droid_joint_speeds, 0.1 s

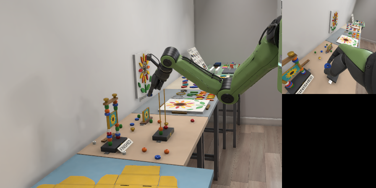R joints 28 35 101 -103 90, 570 -444 248, 46 4 -89, 1 -100 -4, 11, tips 15 28 124, 15 64 126, 7 45 63, -10 43 56. Torso joints 754. Base. Camera 401 894 554, 15 -96 -22, -99 -14 -6

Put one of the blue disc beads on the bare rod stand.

[-0.03, 0.29, 0.06, -0.30, 0.39, 1.00, 0.000, 0.000, 0.000, 0.000, 0.000, 0.000, 0.000, 0.000, 0.000, 0.000, 0.000, 0.000, -0.001, 0.000, 0.000, 0.00]
